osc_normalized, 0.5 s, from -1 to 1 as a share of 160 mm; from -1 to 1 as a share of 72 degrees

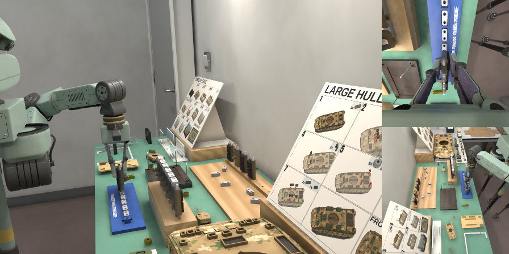R 464 103 909, 0 0 -100, -100 0 0, 18. Base. Camera 422 -1002 1275, 24 95 -22, 96 -26 -6

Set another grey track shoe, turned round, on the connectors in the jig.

[0.001, 0.034, -0.099, 0.000, 0.000, 0.000, 1.00, 0.000, 0.000, 0.000]
